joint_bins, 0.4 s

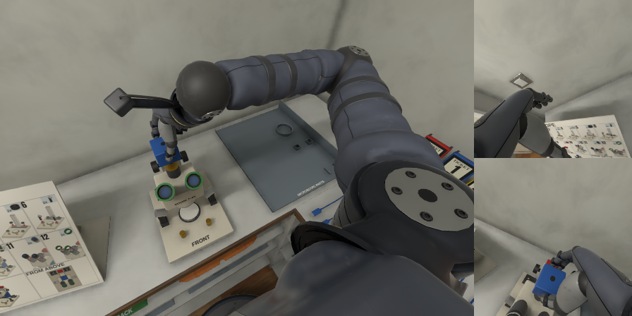R joints 84 54 -73 138 57 -89 98, 451 -133 300, 8 27 -96, 98 -21 2, 43, tips 15 18 124, 24 76 126, 5 76 125, -10 43 56, -22 42 51. L joints 103 47 -70 104 75 -96 54, 549 201 444, 0 0 -100, -100 0 0, 96, tips 15 12 123, 21 -106 124, 4 -106 125, -13 -107 122, -28 -104 102. Torso joints 738. Base. Head -40 50. Camera 107 -49 645, 49 -41 -77, -64 -76 0

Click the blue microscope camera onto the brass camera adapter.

123 129 125 127 122 131 128 76 128 128 128 128 128 128 128 128 128 128 128 128 128 128 128 128 127 128 126 128 128 127 255 128 128 128 128 128 128 128 128 128 128 128 128 128 128 128 128 128 128 128 128 128
